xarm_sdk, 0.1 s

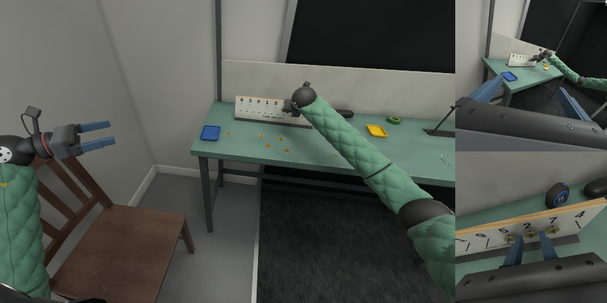R 1014 -85 84, 74 3 -67, 4 -100 0, 32. L 502 474 219, 71 -70 -7, -69 -71 12, 110. Camera 141 37 543, 73 16 -66, 23 -97 1
right.set_servo_cartesian([1014.3, -85.5, 84.1, -179.6, -47.9, 2.0])
right.set_gripper_position(247)
left.set_servo_cartesian([502.0, 473.8, 218.9, 120.5, -82.2, 15.0])
left.set_gripper_position(850)

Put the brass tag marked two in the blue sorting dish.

right.set_servo_cartesian([1013.5, -85.7, 83.5, -179.8, -47.9, 2.1])
right.set_gripper_position(140)
left.set_servo_cartesian([502.2, 473.9, 218.7, 120.9, -82.3, 14.7])
